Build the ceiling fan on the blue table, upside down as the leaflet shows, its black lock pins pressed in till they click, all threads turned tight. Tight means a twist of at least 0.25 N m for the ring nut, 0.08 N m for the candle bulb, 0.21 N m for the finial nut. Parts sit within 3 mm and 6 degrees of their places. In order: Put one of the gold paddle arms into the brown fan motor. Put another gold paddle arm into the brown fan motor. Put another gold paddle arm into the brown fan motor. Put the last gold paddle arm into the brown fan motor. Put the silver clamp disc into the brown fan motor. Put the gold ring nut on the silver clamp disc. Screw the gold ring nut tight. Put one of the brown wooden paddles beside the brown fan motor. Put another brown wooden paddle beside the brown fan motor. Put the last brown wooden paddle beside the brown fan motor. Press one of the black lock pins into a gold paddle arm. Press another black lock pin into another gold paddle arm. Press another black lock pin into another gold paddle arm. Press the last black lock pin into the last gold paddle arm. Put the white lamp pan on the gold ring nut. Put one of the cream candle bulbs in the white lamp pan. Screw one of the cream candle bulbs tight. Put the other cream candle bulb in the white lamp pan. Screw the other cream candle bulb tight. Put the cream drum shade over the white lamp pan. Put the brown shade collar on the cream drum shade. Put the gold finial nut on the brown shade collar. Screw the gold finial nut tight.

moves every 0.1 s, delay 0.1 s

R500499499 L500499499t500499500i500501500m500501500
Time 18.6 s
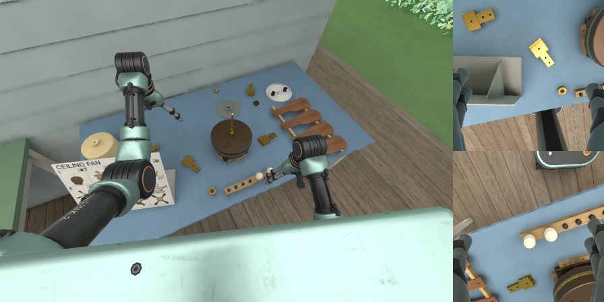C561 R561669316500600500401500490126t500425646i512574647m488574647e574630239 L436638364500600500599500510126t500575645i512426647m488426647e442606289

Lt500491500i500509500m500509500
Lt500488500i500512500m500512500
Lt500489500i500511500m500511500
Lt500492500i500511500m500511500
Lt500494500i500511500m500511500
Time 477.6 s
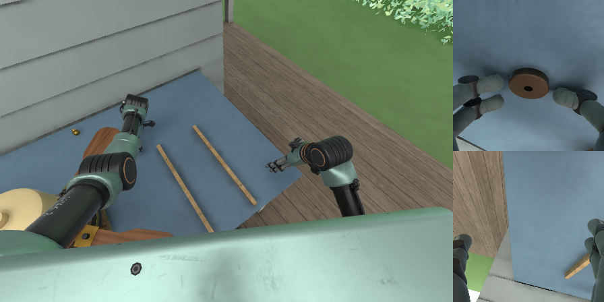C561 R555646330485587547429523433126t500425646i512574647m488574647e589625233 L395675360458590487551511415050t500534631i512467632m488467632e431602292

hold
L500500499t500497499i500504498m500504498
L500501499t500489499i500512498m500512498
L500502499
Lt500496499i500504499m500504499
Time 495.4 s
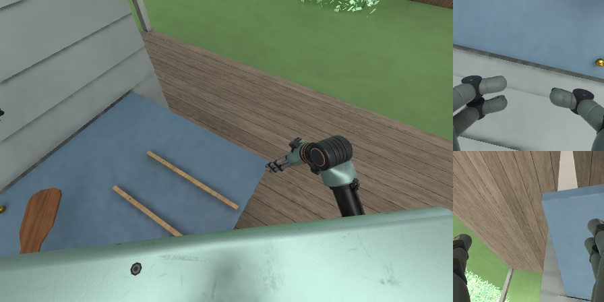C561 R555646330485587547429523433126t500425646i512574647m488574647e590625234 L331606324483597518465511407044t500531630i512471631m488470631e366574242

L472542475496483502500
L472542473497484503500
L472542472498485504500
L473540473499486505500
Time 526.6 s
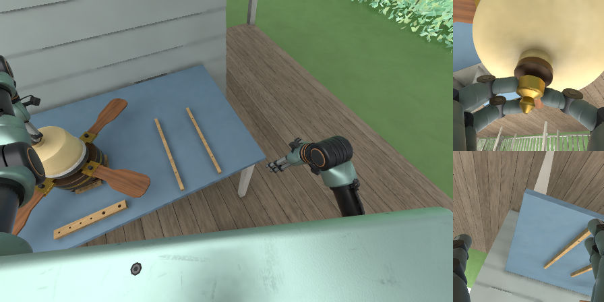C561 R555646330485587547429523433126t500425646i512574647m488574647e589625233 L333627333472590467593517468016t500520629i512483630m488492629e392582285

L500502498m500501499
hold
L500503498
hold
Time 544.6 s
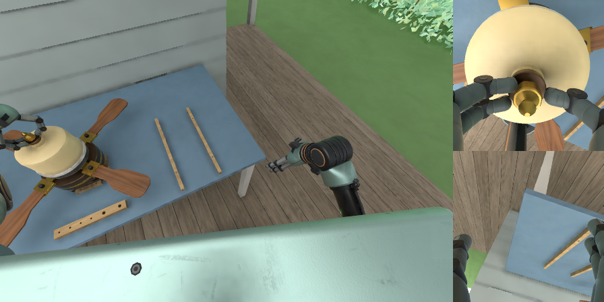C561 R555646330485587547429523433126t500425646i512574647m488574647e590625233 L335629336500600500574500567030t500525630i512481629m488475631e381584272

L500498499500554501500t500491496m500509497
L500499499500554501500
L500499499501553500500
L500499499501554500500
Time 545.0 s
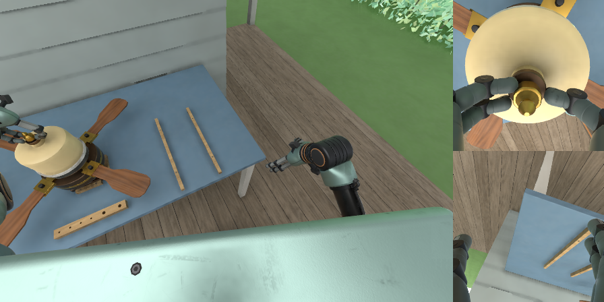C561 R555646330485587547429523433126t500425646i512574647m488574647e590625233 L335629336500600500600500492029t500525630i512482629m488475631e381584272

L500499500500554500500
L501499500500553500500
L501499500500554500500
L501499500500553500500
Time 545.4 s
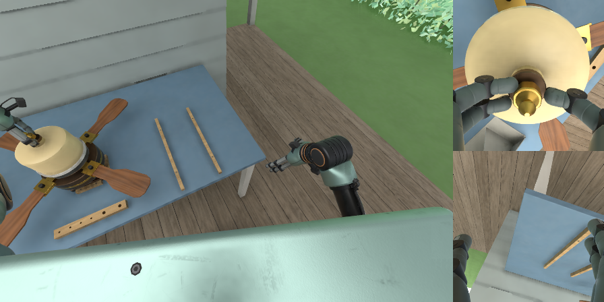C560 R555646330485587547429523433126t500425646i512574647m488574647e590625233 L335629335500600500564500423029t500525630i512482629m488475631e381584272

L502499500500554500500
L502498500501553500500
L502498500501554500500
L502499500500554500500
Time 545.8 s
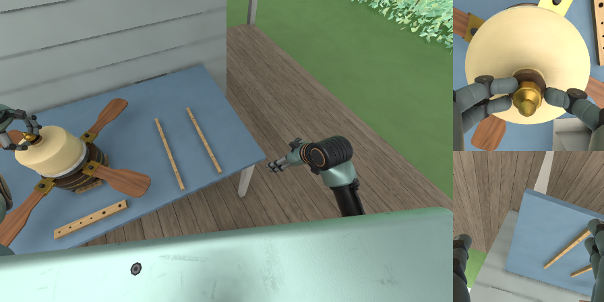C561 R556646330485587547429523433126t500425646i512574647m488574647e590625233 L335629336500600500488500401029t500525630i512482629m488475631e382584272

L502499500500555500500
L503499500500554500500
L503499500501553500500
L503499500501554500500
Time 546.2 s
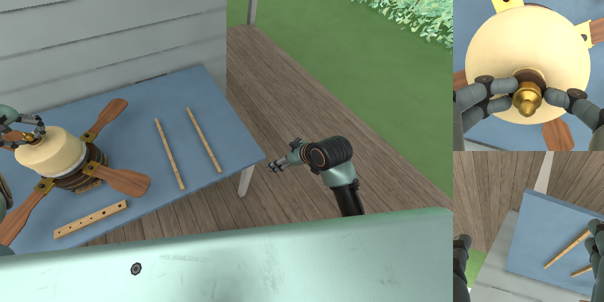C561 R556646330485587547429523433126t500425646i512574647m488574647e590625233 L335629336500600500419500441029t500525630i512482629m488475631e382583272

L503499499500553500500
L503499499500555500500
L503499499500555500500
L503499498500554500500
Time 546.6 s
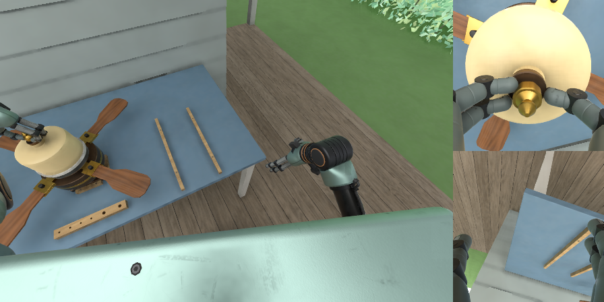C561 R556646330485587547429523433126t500425646i512574647m488574647e590625233 L335629336500600500401500517029t500525630i512482629m488475631e382583272

L502499498500550500500
L502499498500532500500
hold
hold
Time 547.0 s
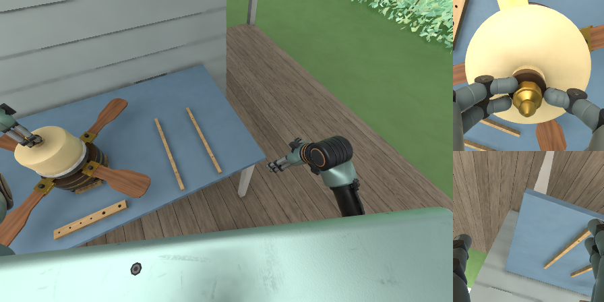C561 R555646330485587547429523433126t500425646i512574647m488574647e590625233 L335629336500600500421500561029t500525630i512482629m488475631e382584272

hold
Lt500495498i500501500m500505498
L502499498500499500500t500499500i500501500m500501500
L502499498500498500500t500501500i500499500m500499500
L502499498500494500500
L501499498500476500500m500499500
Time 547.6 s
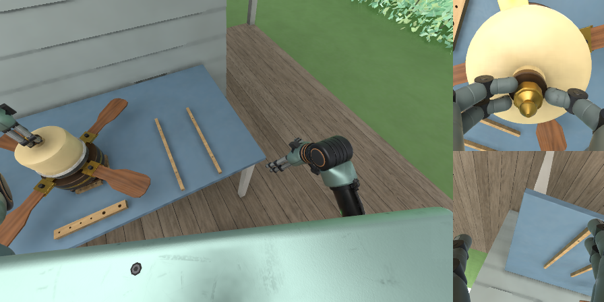C561 R555646330485587547429523433126t500425646i512574647m488574647e590625233 L335630336500600500418500558031t500526631i512481629m488475631e382584272

L501498499500457500500m500501500
L501498499500448500500
L501499499500447500500i500497501
L501499499500445500500m500501500
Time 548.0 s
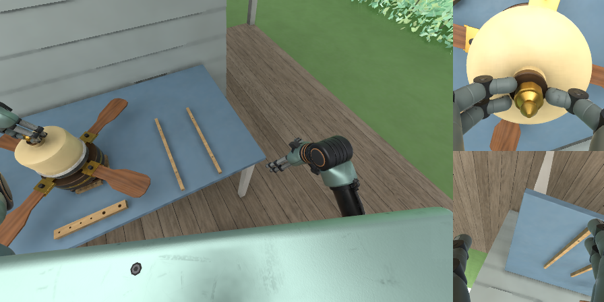C561 R555646330485587547429523433126t500425646i512574647m488574647e590625233 L335630336500600500401500490031t500526630i512480629m488476631e382584272

L502498499500447500500
L502498499500446500500
L501499499500446500500t500499499i500498500
L501499499500447500500i500499500
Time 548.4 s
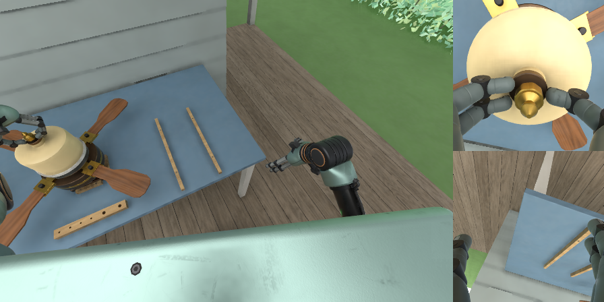C561 R555646330485587547429523433126t500425646i512574647m488574647e590625233 L335629336500600500438500422032t500526630i512478630m488476631e382584272

L501499499500445500500t500498499i500499500
L501499499500445500500m500502499
L501499499500446500500
L501498499500446500500
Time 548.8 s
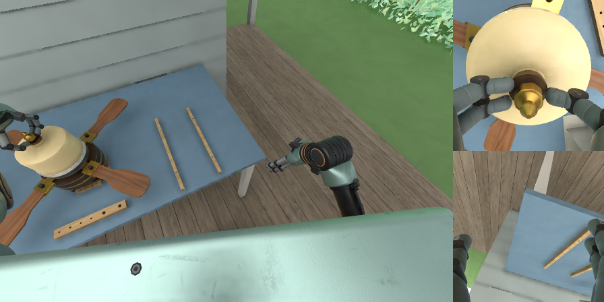C561 R555646330485587547429523433126t500425646i512574647m488574647e590625233 L335630336500600500515500401032t500526630i512478629m488476631e382583273

L501498499500447500500
L501498499500447501500
L501498499500446501500
L502499499500446500500t500498499m500502499
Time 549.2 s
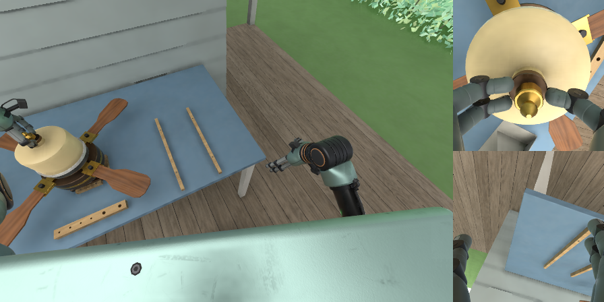C561 R555646330485587547429523433126t500425646i512574647m488574647e590625233 L335629336500600500582500443032t500526630i512478630m488476631e382584272

L502499499501447500500
L501499499500447500500m500503499
L501499499500446500500
L501499499500446500500
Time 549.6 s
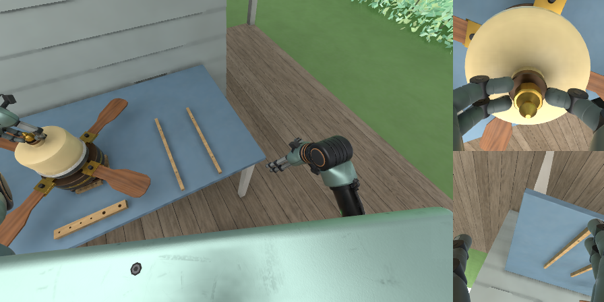C561 R555646330485587547429523433126t500425646i512574647m488574647e590625233 L335629336500600500598500520032t500525630i512478630m488476631e382584272

L501498498500447500500
L501498498500447500500
L501499499500446500500m500504499
L501499499500446500500t500498500
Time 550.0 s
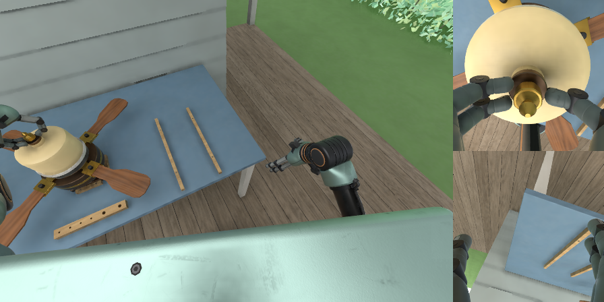C561 R555646330485587547429523433126t500425646i512574647m488574647e590625233 L335629336500600500553500585032t500525630i512478630m488476631e382584272

L501499499500447500500
L501499499500446500500
L501499499500449500500
L501499499500468500500
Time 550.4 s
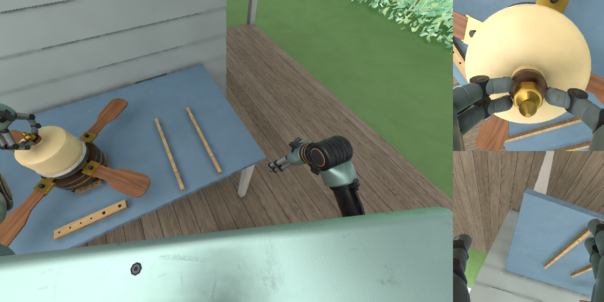C561 R555646330485587547429523433126t500425646i512574647m488574647e590625233 L335629336500600500478500598031t500525630i512478630m488476631e381584272

L501499498500489500500
L501499498500498500500t500498499
hold
Li500503501m500502499
L500498498t500499499i500507501m500501499
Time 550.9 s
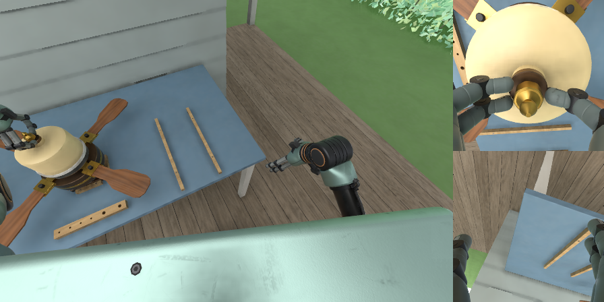C561 R555646330485587547429523433126t500425646i512574647m488574647e590625233 L335629336500600500468500595031t500525630i512478630m488477631e381584272

L500497498500501500500t500496498i500501500m500503499
Lt500492497i500500499m500506498
L500498499500501500500t500490496i500502498m500507497
L501498498500502500500t500491496m500508497
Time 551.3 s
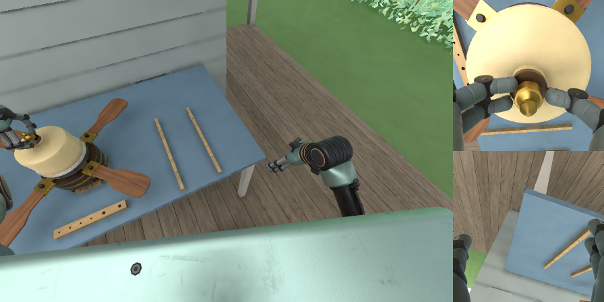C561 R555646330485587547429523433126t500425646i512574647m488574647e590625233 L335629336500600500469500595030t500525630i512481630m488476631e382583272

L501499498500505500500t500491496i500503499m500510497
L500499498500523500500m500510496
L501499498500543500500
L501499498501551501500
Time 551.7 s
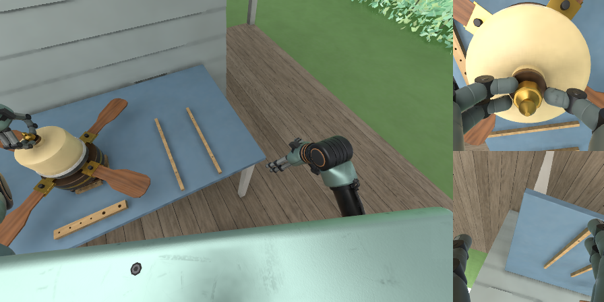C561 R555646330485587547429523433126t500425646i512574647m488574647e590625233 L335629336500600500493500600029t500524630i512482629m488476631e381583272

L500499498501554500500
L500499498500553500500
L500499499500554500500
L500499499500554500500
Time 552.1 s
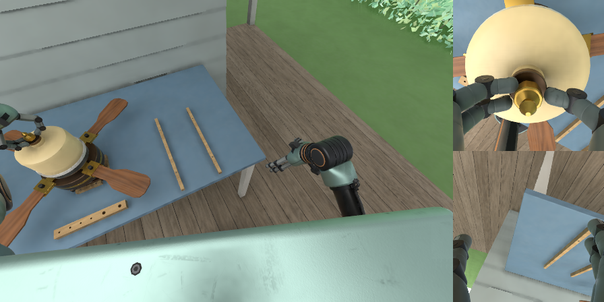C561 R555646330485587547429523433126t500425646i512574647m488574647e590625233 L335629335500600500567500574029t500525631i512482629m488476631e381584272

L500499499500553500500
L500499499500554501500
L500499499501554500500
L500499499501555500500
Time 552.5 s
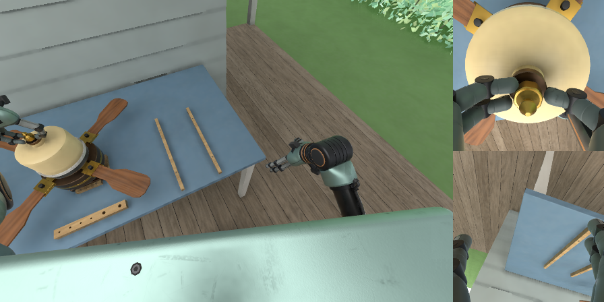C561 R555646330485587547429523433126t500425646i512574647m488574647e590625233 L335629335500600500600500503029t500525631i512482629m488476631e381584272

L501499500500554500500
L501499500500553500500
L501499500500553500500
L501499500500555500500
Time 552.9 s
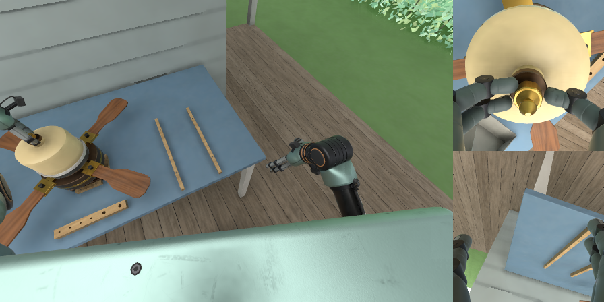C560 R555646330485587547429523433126t500425646i512574647m488574647e590625233 L335629336500600500571500429029t500525631i512482629m488476631e381584272

L502499500500554500500
L502499499500553500500
L502499499500553500500
L502499499500554500500
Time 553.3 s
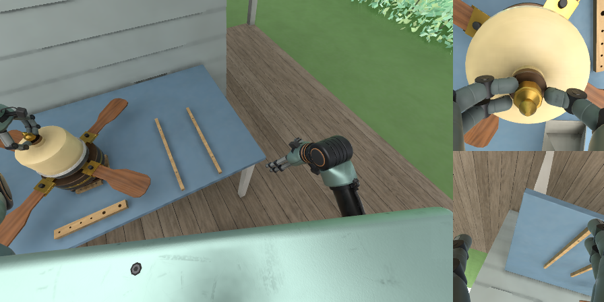C561 R556646330485587547429523433126t500425646i512574647m488574647e590625233 L335629336500600500497500400029t500525631i512482629m488476631e382584272

L502499499500553500500
L502499499500553500500
L502499499500555500500
L502499499500554500500
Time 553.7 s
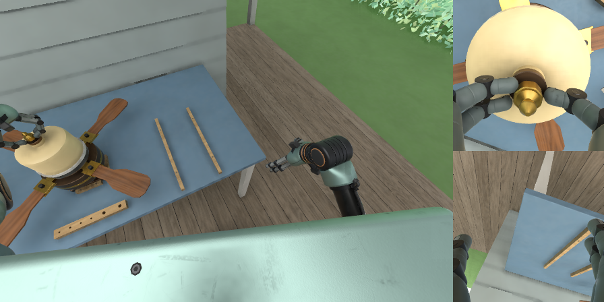C561 R555646330485587547429523433126t500425646i512574647m488574647e590625233 L335629336500600500426500433029t500525631i512482629m488476631e382583272

L502499498500554500500
L502499498500554500500
L502499498500554500500
L502499498500554500500
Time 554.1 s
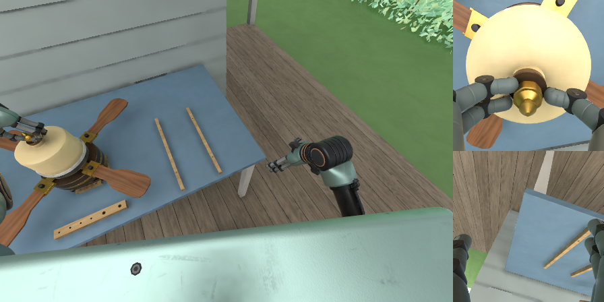C561 R555646330485587547429523433126t500425646i512574647m488574647e590625233 L335629336500600500400500508029t500525631i512482629m488476631e382584272

L502499498500549500500
L501499498500531500500
L501499498500511500500
hold
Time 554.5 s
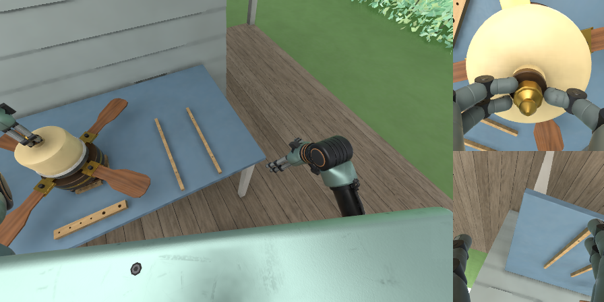C561 R555646330485587547429523433126t500425646i512574647m488574647e590625233 L335629336500600500420500561029t500524631i512482629m488476631e382583272

hold
L501499498500499500500t500493496i500501500m500508497
L501499498500498500500t500497499m500503499
L501499497500498500500t500501500i500499500m500499500
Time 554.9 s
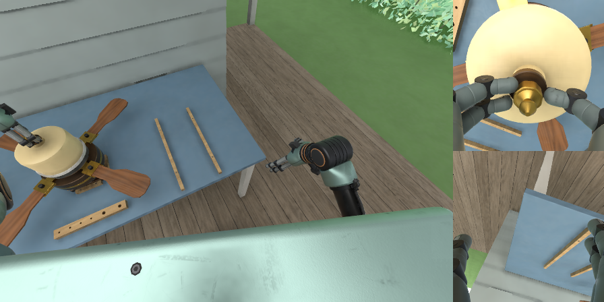C561 R555646330485587547429523433126t500425646i512574647m488574647e590625233 L335629336500600500421500561029t500525631i512482629m488476631e382584272

L501499498500494500500t500502500m500498500
L501499498500476500500t500501500i500499500
L501498499500457500500i500497500m500501500
L501498499500449500500
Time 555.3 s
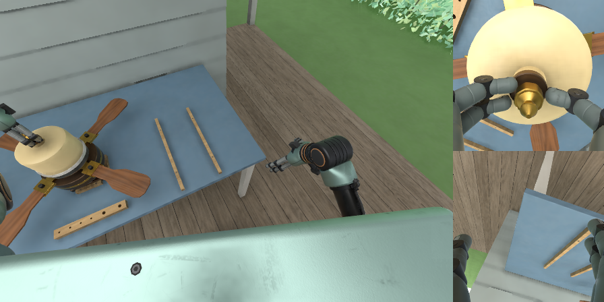C561 R555646330485587547429523433126t500425646i512574647m488574647e590625233 L335629335500600500408500539032t500526631i512481629m488475631e382584272

L501499499500446500500t500499500i500497501
L501499499500446500500t500499499
L501498499500446500500
L501498499500446500500t500499499m500501499
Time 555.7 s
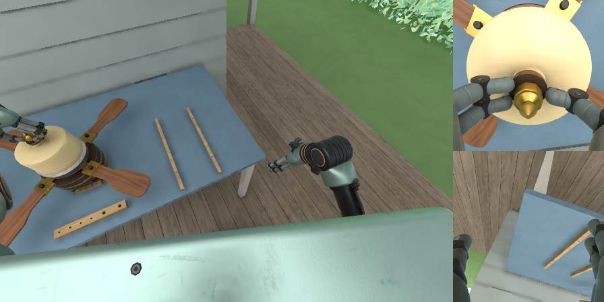C561 R555646330485587547429523433126t500425646i512574647m488574647e590625233 L335629335500600500408500461032t500526630i512478630m488476631e381584272

L501498499500446500500
L501499499500445500500t500498499
L502499499500446500500
L502498499500447500500
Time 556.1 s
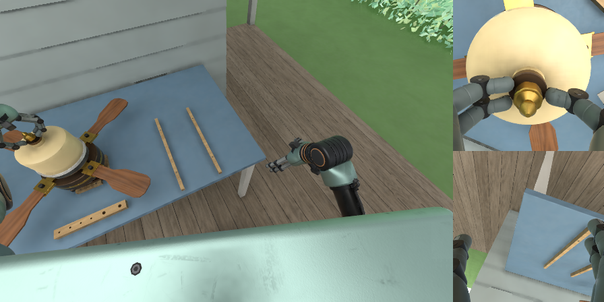C561 R555646330485587547429523433126t500425646i512574647m488574647e590625233 L335629336500600500465500406032t500526630i512478630m488476631e382584272

L501499499500446500500m500502499
L501499499500446500500
L501498499500445500500t500498499
L501498499500447500500
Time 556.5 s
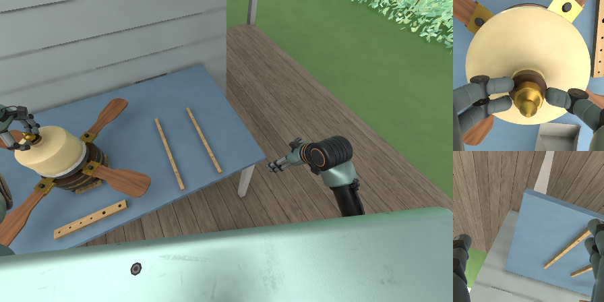C561 R555646330485587547429523433126t500425646i512574647m488574647e590625233 L335629336500600500544500410032t500526630i512478630m488476631e381584272

L501499499500446500500t500497499m500503499
L501499499500447500500
L501499499500446500500
L501499499500447500500
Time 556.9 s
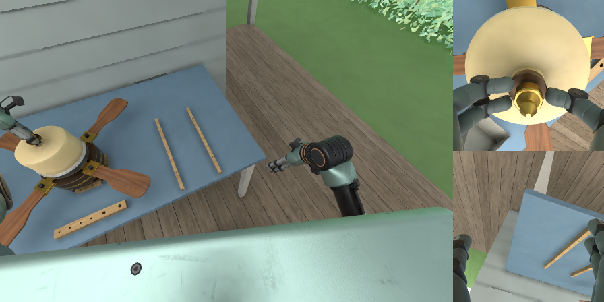C561 R555646330485587547429523433126t500425646i512574647m488574647e590625233 L335629336500600500595500470032t500526630i512478630m488476631e381584272

L501499499500446500500
L501499499500446500500m500504499
L501499499500447500500
L501499498500446500500i500499500
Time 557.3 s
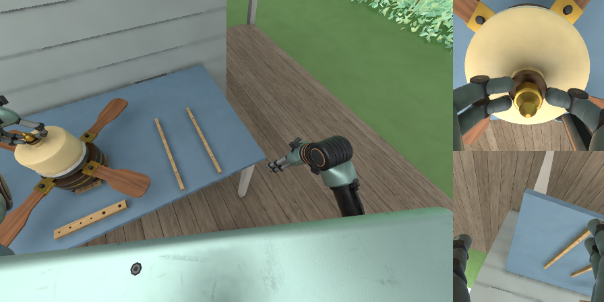C561 R555646330485587547429523433126t500425646i512574647m488574647e590625233 L335629336500600500588500548032t500526630i512478630m488476631e381584272

L501499498500446500500t500496498
L501499499500447500500
L501499499500447500500m500505498
L501499499500447500500
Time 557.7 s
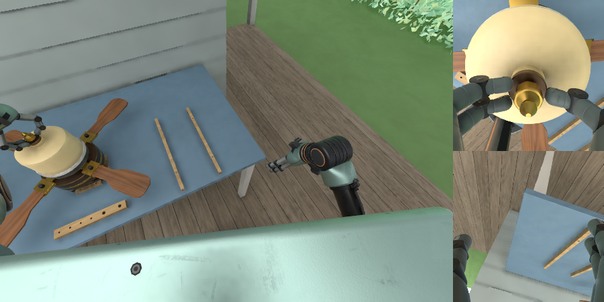C561 R555646330485587547429523433126t500425646i512574647m488574647e590625233 L335629336500600500526500596032t500525630i512477630m488475631e381584272

L501499498500449500500
L501499498500469500500
Li500500501
hold
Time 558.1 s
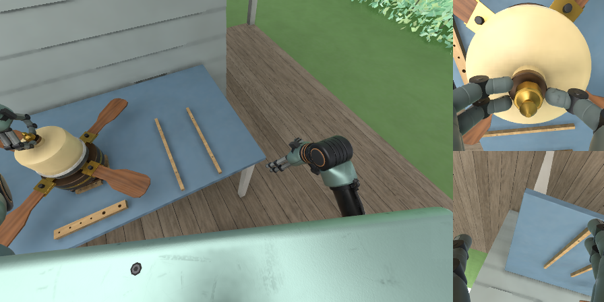C561 R555646330485587547429523433126t500425646i512574647m488574647e590625233 L335629335500600500468500595032t500526630i512477630m488476631e381584272

L501498499500500500500t500495499m500506498
hold
Lt500495498
L501499498
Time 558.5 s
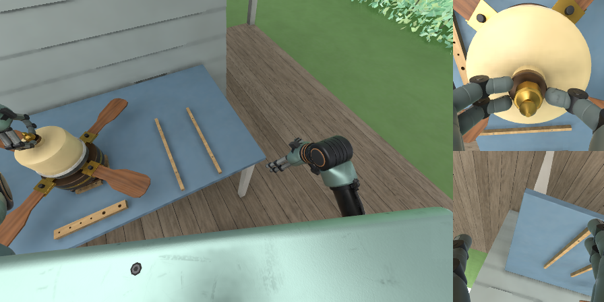C561 R555646330485587547429523433126t500425646i512574647m488574647e590625233 L335629336500600500468500595032t500525630i512477630m488476631e382584272

Lt500497498i500504500m500504498
Lt500498499m500502499
L501499498500501500500t500495498i500502500m500504499
Lt500492497i500501499m500506498
L501498498500501500500t500490496i500502499m500508497
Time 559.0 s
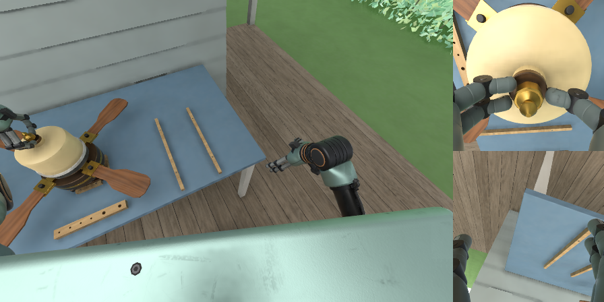C561 R555646330485587547429523433126t500425646i512574647m488574647e590625233 L335629335500600500469500595031t500526630i512480630m488476631e382584272

L501498498500502500500i500503498
L501499498500505500500t500490495i500504498
L501499498500523500500i500503499m500509496
L501499498500543500500
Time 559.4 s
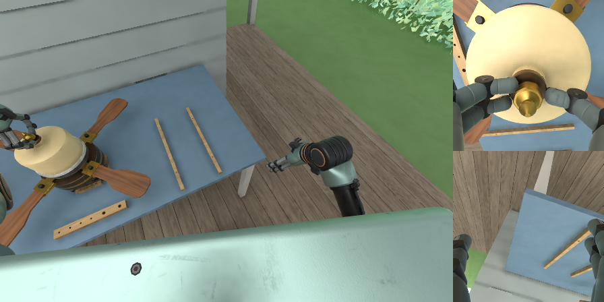C561 R555646330485587547429523433126t500425646i512574647m488574647e590625233 L335629336500600500477500597029t500525630i512482629m488475631e382584272

L501499498500553500500i500501500
L501498498501554500500
L501498498501555500500
L500499498500554500500
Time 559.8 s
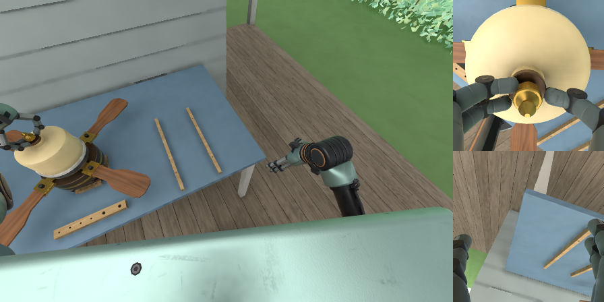C561 R555646330485587547429523433126t500425646i512574647m488574647e590625233 L335629336500600500550500586029t500525630i512482629m488475631e381584272

L500499498500555500500
L500499498500553501500
L500499498500554501500
L500499498500554500500
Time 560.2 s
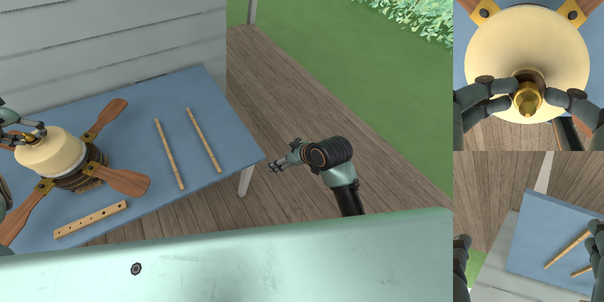C561 R555646330485587547429523433126t500425646i512574647m488574647e590625233 L335629335500600500597500522029t500525630i512482629m488475631e381584272

L500499499500554500500
L500498499500553500500
L500499499500553500500
L501499499501553500500
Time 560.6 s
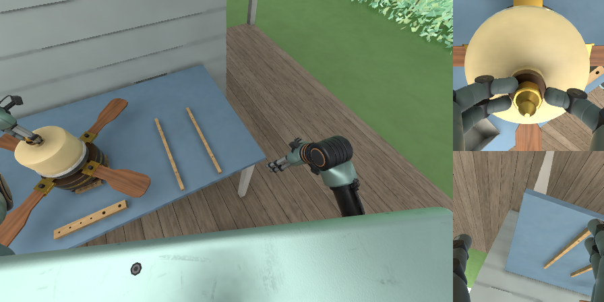C561 R555646330485587547429523433126t500425646i512574647m488574647e590625233 L335629335500600500583500444029t500525630i512482629m488475631e381584272

L501499499501553500500
L500499499500553500500
L501498500500554500500
L501499500500554500500
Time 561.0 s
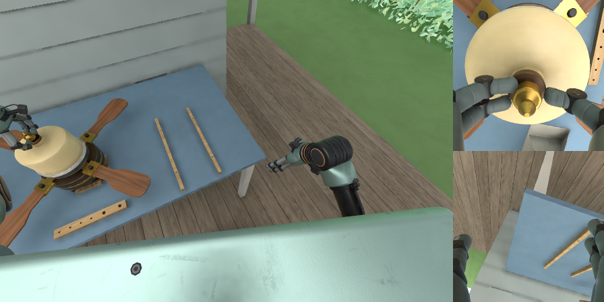C561 R555646330485587547429523433126t500425646i512574647m488574647e590625233 L335629335500600500517500402029t500524630i512482629m488475631e381584272

L501499500500554500500
L501499499500554500500
L502499499500553500500
L502498499500553500500
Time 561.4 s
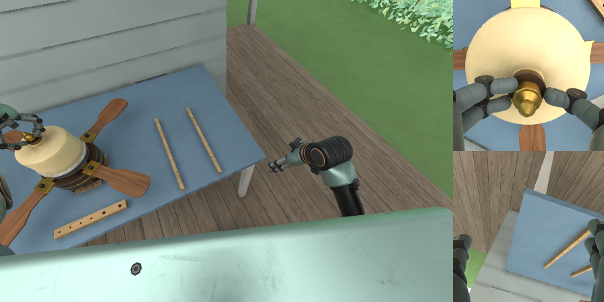C561 R555646330485587547429523433126t500425646i512574647m488574647e590625233 L335629336500600500441500419029t500524630i512482629m488475631e381584272

L502499499500554500500
L502499499500554500500
L502498499501555501500
L502498499501554500500
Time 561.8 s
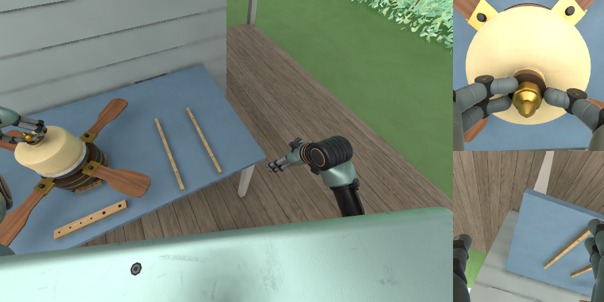C561 R555646330485587547429523433126t500425646i512574647m488574647e590625233 L335629336500600500401500487029t500524630i512482629m488475631e382584272

L502499498500554500500
L502499498500550501500
L502498498500531501500
L502498498500511500500
